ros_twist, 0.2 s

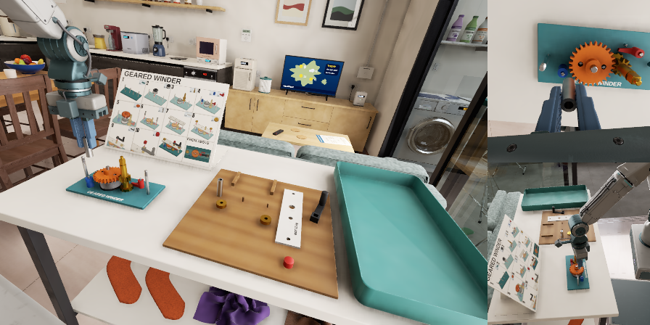R 447 243 138, 0 -1 -100, 36 -93 0, 15. Camera 100 -329 406, 82 33 -46, 42 -90 10

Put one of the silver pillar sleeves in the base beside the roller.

twist: {linear: {x: 0.011, y: 0.120, z: -0.017}, angular: {x: 0.00, y: 0.00, z: 0.00}}
gripper: {position: 0.008}
